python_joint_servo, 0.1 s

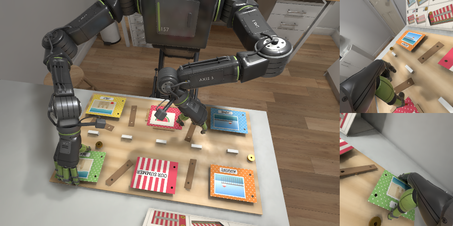R joints 73 41 -76 75 54 -61 42, 642 -256 27, -2 0 -100, 100 -4 -2, 96, tips 7 -4 124, 21 114 120, 4 112 125, -13 115 119, -28 113 96. L joints 94 16 -102 95 77 -112 152, 469 109 71, -1 0 -100, -24 -97 1, 43, tips 15 -9 118, 15 -90 125, 6 -44 75, -10 -40 66, -22 -39 60. Torso joints 328. Base. Camera 777 59 636, -54 -6 -84, -14 99 2
right.servo_j([1.270, 0.709, -1.328, 1.316, 0.940, -1.059, 0.727])
right.gripper.move(0.096)
right.move_thumb(0.007, -0.004, 0.124)
right.move_index(0.021, 0.114, 0.120)
right.move_middle(0.004, 0.112, 0.125)
right.move_ring(-0.013, 0.115, 0.119)
right.move_little(-0.028, 0.113, 0.096)
left.servo_j([1.645, 0.287, -1.785, 1.660, 1.344, -1.948, 2.658])
left.gripper.move(0.043)
left.move_thumb(0.015, -0.009, 0.118)
left.move_index(0.015, -0.090, 0.125)
left.move_middle(0.006, -0.044, 0.075)
left.move_ring(-0.010, -0.040, 0.066)
left.move_little(-0.022, -0.039, 0.060)
torso.move(0.328)
base.move(0.000, 0.000, 0.000)

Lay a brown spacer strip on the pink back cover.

right.servo_j([1.264, 0.708, -1.330, 1.313, 0.936, -1.049, 0.730])
right.gripper.move(0.087)
right.move_thumb(0.006, 0.006, 0.126)
right.move_index(0.021, 0.111, 0.122)
right.move_middle(0.004, 0.109, 0.125)
right.move_ring(-0.013, 0.112, 0.120)
right.move_little(-0.028, 0.113, 0.097)
left.servo_j([1.649, 0.271, -1.844, 1.648, 1.353, -1.888, 2.674])
left.gripper.move(0.029)
left.move_thumb(0.016, -0.020, 0.106)
left.move_index(0.016, -0.079, 0.109)
left.move_little(-0.021, -0.039, 0.060)
torso.move(0.332)
